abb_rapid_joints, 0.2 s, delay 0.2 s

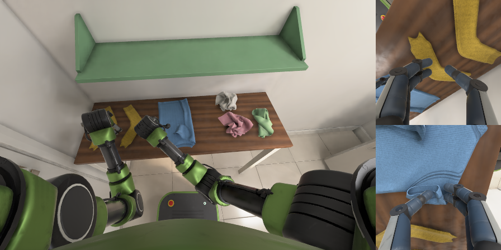R joints -52 20 94 -28 -84 -139, 458 174 823, 0 0 -100, -99 -10 0, 20, tips 0 -20 145, 12 18 147, -12 17 147. L joints 19 0 134 -14 -86 -157, 468 376 908, 21 2 -98, 69 70 16, 24, tips 0 21 145, 12 -20 146, -12 -20 147. Torso joints 540. Base. Camera 101 2 1531, 52 0 -85, 0 -100 0
T_ROB_R: MoveAbsJ [-51.6,20.1,93.9,-27.7,-84.1,-138.8], vmax, fine, tool0;
T_ROB_R: g_MoveTo 20.4;
T_ROB_R: Set_thumb [0.0,-19.5,145.3];
T_ROB_R: Set_index [11.5,18.5,146.7];
T_ROB_R: Set_middle [-11.5,17.4,146.9];
T_ROB_L: MoveAbsJ [19.1,-0.5,134.3,-14.0,-85.8,-156.6], vmax, fine, tool0;
T_ROB_L: g_MoveTo 23.6;
T_ROB_L: Set_thumb [0.0,21.0,145.4];
T_ROB_L: Set_index [11.5,-19.7,146.5];
T_ROB_L: Set_middle [-11.5,-19.7,146.5];
Set_torso [539.9];
Set_base [0.0,0.0,0.0];

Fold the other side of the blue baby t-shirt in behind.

T_ROB_R: MoveAbsJ [-51.4,20.4,93.5,-27.6,-84.0,-138.9], vmax, fine, tool0;
T_ROB_R: g_MoveTo 6.7;
T_ROB_R: Set_thumb [0.0,-12.6,145.3];
T_ROB_R: Set_index [11.5,10.8,146.7];
T_ROB_R: Set_middle [-11.5,8.2,146.9];
T_ROB_L: g_MoveTo 23.8;
T_ROB_L: Set_thumb [0.0,20.6,145.6];
T_ROB_L: Set_index [11.5,-19.4,147.1];
T_ROB_L: Set_middle [-11.5,-19.4,147.1];
